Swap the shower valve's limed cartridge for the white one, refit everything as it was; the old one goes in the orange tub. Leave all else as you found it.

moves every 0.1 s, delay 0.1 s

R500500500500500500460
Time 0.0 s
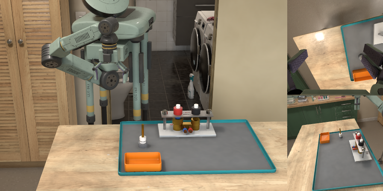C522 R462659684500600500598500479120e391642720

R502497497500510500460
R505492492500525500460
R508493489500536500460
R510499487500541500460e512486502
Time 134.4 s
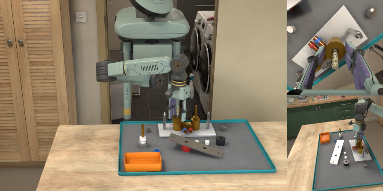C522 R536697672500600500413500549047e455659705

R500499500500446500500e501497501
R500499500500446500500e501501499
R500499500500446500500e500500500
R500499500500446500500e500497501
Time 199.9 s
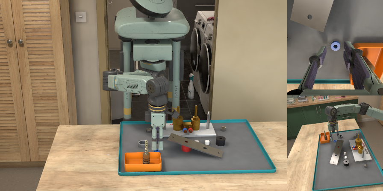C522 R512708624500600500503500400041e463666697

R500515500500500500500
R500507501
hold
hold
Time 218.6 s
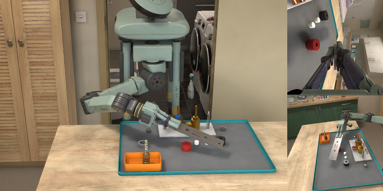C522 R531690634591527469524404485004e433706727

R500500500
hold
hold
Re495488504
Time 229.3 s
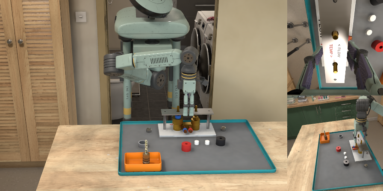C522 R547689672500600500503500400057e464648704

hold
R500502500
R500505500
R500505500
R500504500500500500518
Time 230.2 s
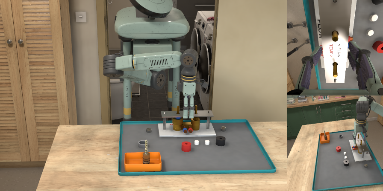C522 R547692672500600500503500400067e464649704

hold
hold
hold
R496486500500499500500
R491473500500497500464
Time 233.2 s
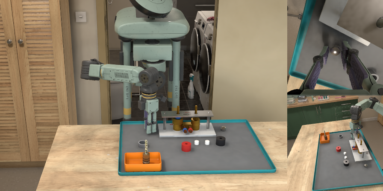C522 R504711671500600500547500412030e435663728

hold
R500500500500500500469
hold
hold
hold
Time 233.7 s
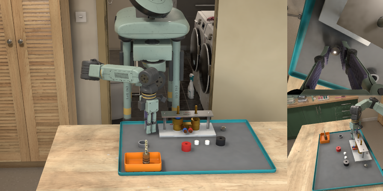C522 R504711671500600500547500412024e435663728

hold
hold
hold
hold
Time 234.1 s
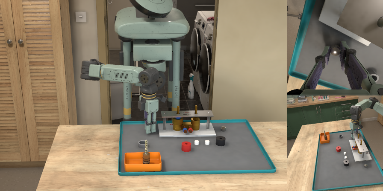C522 R504711671500600500547500412023e435663728

hold
hold
R500484500
R500468500500499500500
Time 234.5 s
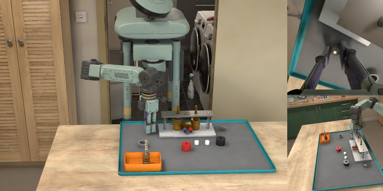C522 R504711671500600500547500412022e435663728

R501457500500497500500
R504453500500492500500
R511460500500475500500
R518470500500458501500
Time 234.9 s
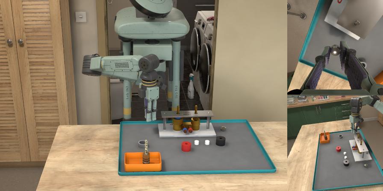C522 R505694671500600499552499415022e438656728

R520480500500451501500e515492484
R521486500500450500500e514493486
R521490501500450500500e513496486
R520495500500452500500e512498486
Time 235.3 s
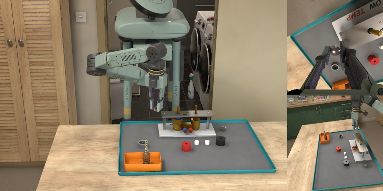C522 R514683671500600499597500477022e445653719

R518502500500455500500e510505485
R515507500500462500500e507501492
R509506500500477500500e504495499
hold
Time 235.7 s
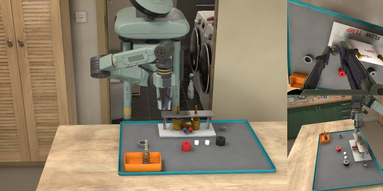C522 R521684671500600500594500535022e448654715

hold
R500501500
R500501500500500500500
R500501500500497500500
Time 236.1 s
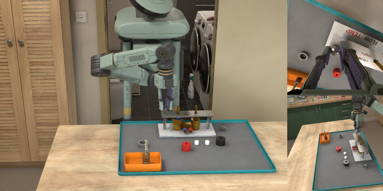C522 R522684671500600500592500540022e448653715

R499502500500494500500
R500505501
R500507501
R500508500
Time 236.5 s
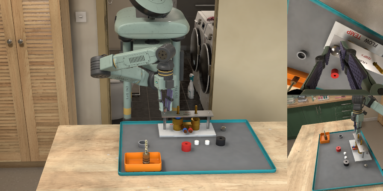C522 R522686672500600500589500545022e448655715

R500508500
R500505500
hold
hold
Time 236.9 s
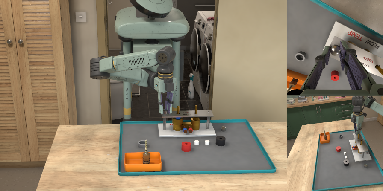C522 R522688672500600499589500545022e447656715

R500501500500522500500
R500501500500544500500e500479513
R500501500500552500500
R500501500500551500500e500489508
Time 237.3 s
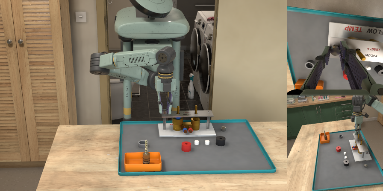C522 R522688672500600500600500504022e447651717

R500501500500551499500e501496503
R500501500500552499500e500499501
R500501500500553500500e499501500
R500501500500553500500e500498502
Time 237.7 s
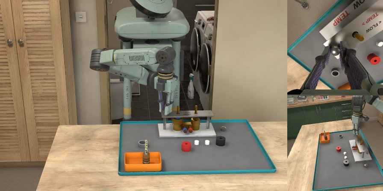C522 R522688672500600500566500425022e448647720

R500501500500551499500e499501501
R500501500500552500500e498505498
R500501500500552500500e499501500
R500501500500551500500e499501500
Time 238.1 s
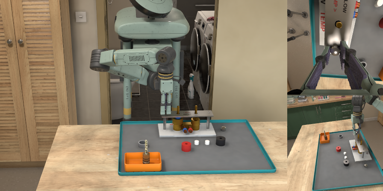C522 R522689672500600500493500400022e448647720

R500501500500552500500e500499501
R500501500500551500500e500500500
R500501500500551500500e499505497
R500501500500553500500e500502499
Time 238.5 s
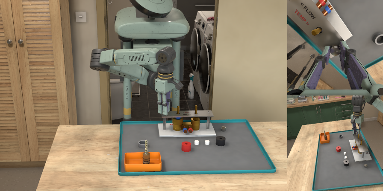C522 R522689672500600500425500434022e448648719

R500501500500553500500e500500500
R500501500500553500500e500500500
R500501500500552500500e500498501
R500501500500553500500e500500500
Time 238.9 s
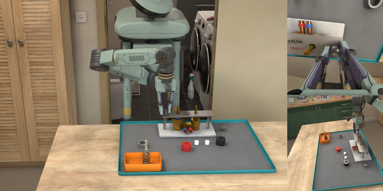C522 R522689671500600500400500509022e448647720

R500501500500552500500e500504497
R500501500500551500500e500501500
R500501500500551500500e500501499
R500501500500551500500e500498501
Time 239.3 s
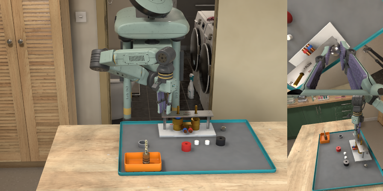C522 R522689671500600500429500571022e448647720

R500501500500540500500e500501499
R500501500500530500511e500503499
R500501500500515500500
R500500500500505500500
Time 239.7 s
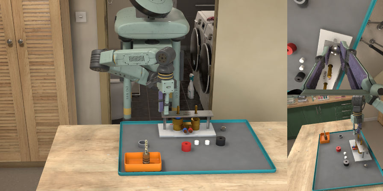C522 R522689671500600500476500597026e448648719

hold
R500500500500496500500
R500500500500477500500
R501500500500456500500
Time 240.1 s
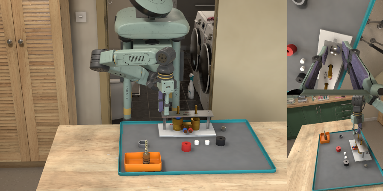C522 R522689671500600500464500593033e448649719

R501500500500447500500
R500500500500446500500e500514491
R500500501500445500500e500507495
R500500501500445500500e500501499
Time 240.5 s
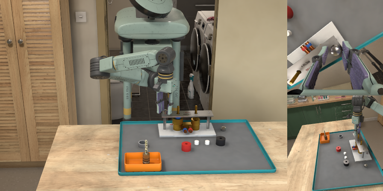C522 R522689671500600500412500547033e447656715

R500500500500445501500e500498501
R499500500500446500500e500502499
R499500500500447500500e499500501
R500500500500445500500e500501500
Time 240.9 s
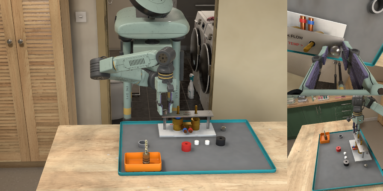C522 R522689672500600500406500466033e447656714

R500500500500446500500e500500500
R500500500500446500500e499496503
R499500500500446500500e499499501
R500500500500445500500e500500500
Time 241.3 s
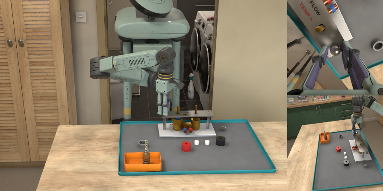C522 R522689672500600500461500408033e447655715

R500500500500445500500e500499501
R500500500500446500500e500502499
R500500500500446500500e500500500
R500500499500446500500e500501499
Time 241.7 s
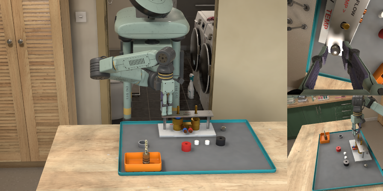C522 R522689672500600500541500409033e447656714

R500500500500445500500e500500500
R500500500500446500500e500499501
R500500500500446500500e499503499
R500499499500445500500e500500500
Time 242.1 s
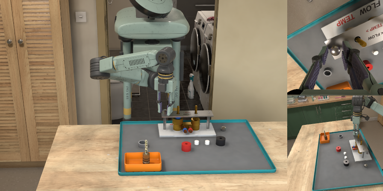C522 R522689672500600500595500470033e447656714

R500500499500446500500e501500499
R500500500500449500466e500498501
R500500500500468500500
hold
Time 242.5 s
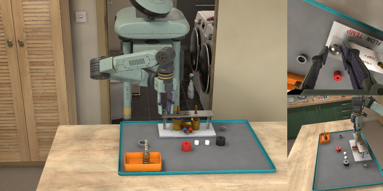C522 R522689671500600500589500546028e448656714

R500500500500498500500
R500500500
hold
hold
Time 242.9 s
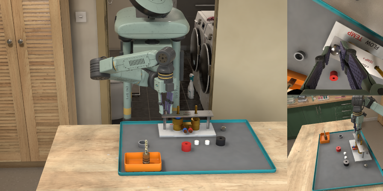C522 R522689671500600500588500548023e448656714

hold
R500500500500504500500
R500500500500523500500
R500500500500544500500e500478514
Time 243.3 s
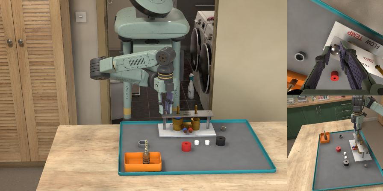C522 R522689671500600500594500534022e448655715

R500500500500554500500
R500500500500554500500e500487509
R500500500500553500500e500495504
R500500500500554500500e500498502
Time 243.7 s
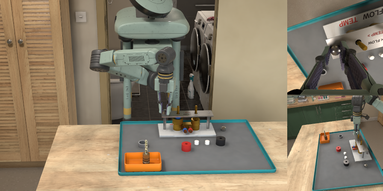C522 R522689671500600500593500464022e448648719

R500500500500554500500e499503498
R500500500500554500500e500500500
R500500500500555500500e500498501
R500500500500554500500e499504498
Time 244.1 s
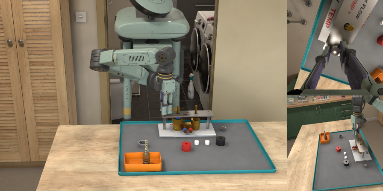C522 R522689672500600500526500403022e448647720

R500500500500554500500e500500500
R500500500500554500500e501498501
R500500500500555500500e500502499
R500500500500555500500e500499500
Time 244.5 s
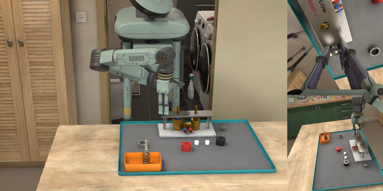C522 R522689672500600500447500415022e448648719

R500500500500555500500e501497501
R500500500500554500500e501499500
R500500500500554500500e500500500
R500500500500555500500e500500500
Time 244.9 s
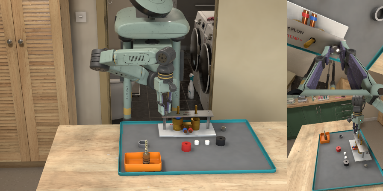C522 R522689672500600500402500481022e448647720

R500500500500556500500e500500500
R500500500500555500500e500500500
R500500500500554500500e500500500
R500500500500554500500e500501500
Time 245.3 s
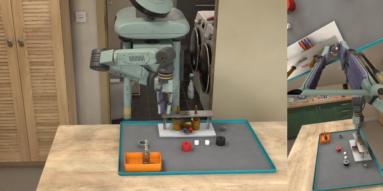C522 R522689672500600500415500552022e448647720

R500500500500554500500e500500500
R500500500500550500500e499502499
R500500500500532500500
R500500500500511500500
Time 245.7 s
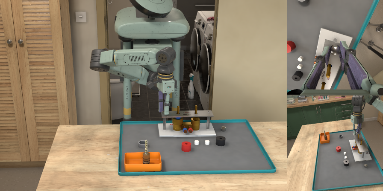C522 R522689671500600500474500597022e448648719

hold
hold
R500500500500499500511
hold
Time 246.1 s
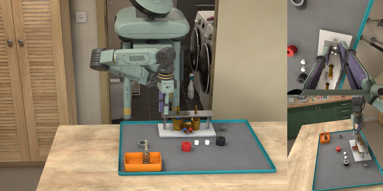C522 R522689671500600500478500598022e448647720

R500500500500500500500
hold
R500500500500496500500
R500500500500477500500e498514491
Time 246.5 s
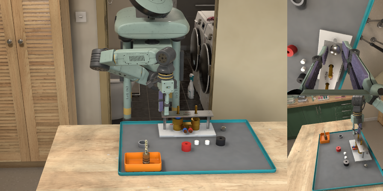C522 R522689671500600500476500597033e448647720

R500500500500457500500
R500501500500447500500
R500500500500446500500e500512493
R500500501500445500500e501505497
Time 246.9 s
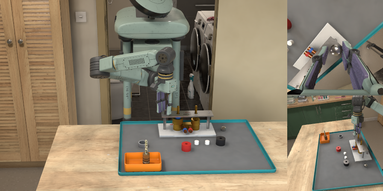C522 R522689671500600500423500564033e447655715

R500500501500446500500e500501500
R500500500500447500500e500499501
R500500500500446500500e500502499
R500500500500445500500e500499500
